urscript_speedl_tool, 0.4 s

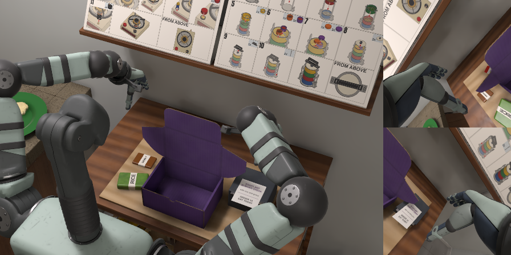R 180 980 943, 0 100 0, 43 0 91, 81, tips 13 -10 103, 18 89 104, 3 90 105, -11 90 102. L -163 975 1151, 0 100 0, -43 0 -91, 81, tips 13 10 103, 18 -89 104, 3 -89 105, -11 -90 102. Base. Camera 1286, 0 69 72, 100 1 0

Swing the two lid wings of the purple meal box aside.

speedl(in_tool([0.027, 0.005, 0.025, -0.01, -0.06, -0.86]), a=5) # right
rq_move(53) # right
set_thumb([0.000, 0.031, 0.002]) # right
set_index([0.000, -0.032, 0.002]) # right
set_middle([0.000, -0.031, 0.000]) # right
set_ring([0.000, -0.032, 0.000]) # right
speedl(in_tool([0.007, 0.019, 0.026, 0.02, -0.07, 0.86]), a=5) # left
rq_move(52) # left
set_thumb([0.000, -0.031, 0.002]) # left
set_index([0.000, 0.032, 0.002]) # left
set_middle([0.000, 0.031, 0.000]) # left
set_ring([0.000, 0.033, 0.000]) # left
set_base([0.000, 0.000, 0.000])
